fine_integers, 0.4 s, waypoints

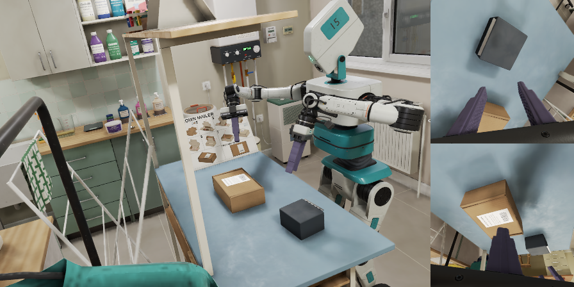R 532 -136 217, 24 57 -78, -88 47 7, 0. L 478 263 207, 43 4 -90, 67 65 34, 60. Base. Camera 1043 1246 773, -26 -90 -36, -93 33 -15
53225,-13646,21677,-12928,21998,5311,0,47818,26282,20651,11285,24979,2986,6035,0,0,0

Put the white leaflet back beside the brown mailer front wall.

49782,-23181,29017,-8835,23198,5804,5135,46855,35534,23005,6288,27541,1084,6034,2,-1,-2
